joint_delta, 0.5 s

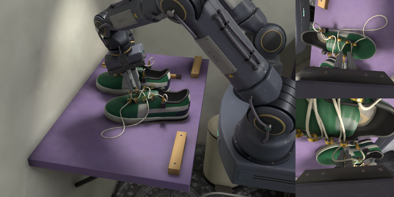R joints -16 47 -7 82 14 72 -96, 461 -39 80, -36 39 -85, -92 -28 26, 2. L joints -14 43 11 85 -13 72 -39, 450 27 109, -25 -13 -96, 92 29 -28, 13. Torso joints 473. Base. Camera 210 913 645, 18 -82 -54, -98 -22 0

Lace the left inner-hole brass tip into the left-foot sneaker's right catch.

R446358460551424442544498 L656400549577571464304500
